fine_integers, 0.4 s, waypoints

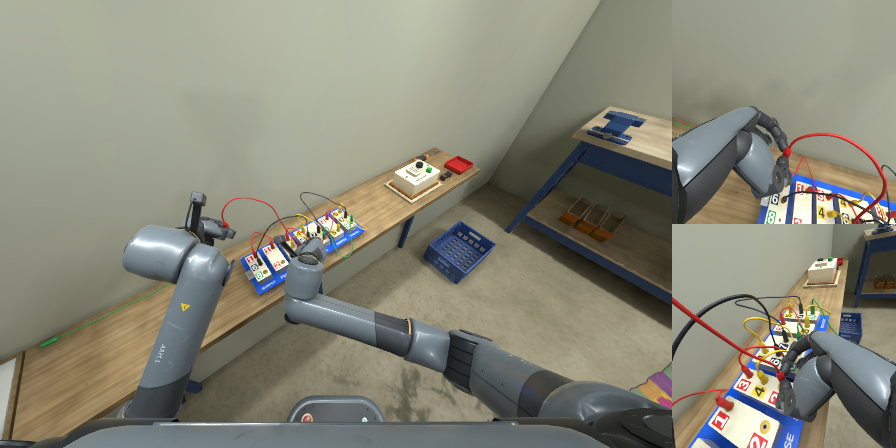R 527 110 64, 43 57 -70, 69 -71 -16, 0, tips 16 36 108, 25 56 109, 6 45 63, -14 43 56. L 486 264 209, 58 -41 -70, -43 -89 16, 0, tips 16 -35 108, 25 -56 110, 6 -45 63, -14 -43 57. Base. Head 0 48. Camera 129 0 623, 67 0 -74, 0 -100 0
52681,10995,6402,-24005,-8905,-9057,0,1594,3568,10801,2475,5608,10940,560,4544,6313,-1358,4300,5623,48587,26444,20898,25938,-5059,10039,0,1603,-3535,10795,2470,-5574,10977,560,-4517,6316,-1356,-4290,5657,0,0,0,-15,8361

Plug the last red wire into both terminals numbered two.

52675,11041,6589,-24004,-8906,-9059,7,1894,4969,10101,2375,4309,10140,560,4542,6322,-1359,4297,5631,48588,26437,20919,25937,-5061,10043,0,1961,-4879,10111,2370,-4356,10223,560,-4515,6325,-1336,-4212,5632,0,0,1,-17,8363
